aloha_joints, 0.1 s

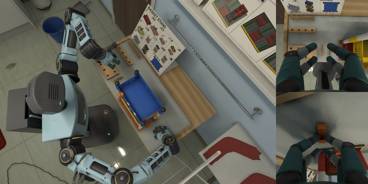R joints 107 39 -126 71 -41 67 4, 556 -201 35, -7 44 -90, -99 -17 0, 8, tips 19 -12 132, 19 12 132, -19 9 131, -19 -11 131. L joints 141 62 -90 132 -69 107 2, 346 224 289, 42 17 -89, 38 -92 0, 22, tips 18 19 131, 19 -19 131, -19 -19 131, -19 19 131. Torso joints 640. Base. Camera 365 -226 1066, 10 29 -95, 98 -19 4
[2.459, 1.074, -1.579, 2.310, -1.207, 1.872, 0.036, 0.19, 0.018, 0.019, 0.131, 0.019, -0.019, 0.131, -0.019, -0.019, 0.131, -0.019, 0.019, 0.131, 1.867, 0.685, -2.198, 1.233, -0.708, 1.172, 0.070, 0.07, 0.019, -0.012, 0.132, 0.019, 0.012, 0.132, -0.019, 0.009, 0.131, -0.019, -0.011, 0.131, 0.640, 0.000, 0.000, 0.000]

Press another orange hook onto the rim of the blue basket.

[2.459, 1.074, -1.579, 2.310, -1.207, 1.872, 0.036, 0.20, 0.018, 0.019, 0.131, 0.019, -0.019, 0.131, -0.019, -0.018, 0.131, -0.019, 0.019, 0.131, 1.867, 0.685, -2.198, 1.232, -0.708, 1.172, 0.070, 0.06, 0.019, -0.012, 0.131, 0.019, 0.012, 0.131, -0.019, 0.005, 0.131, -0.019, -0.006, 0.131, 0.640, 0.000, 0.000, 0.000]
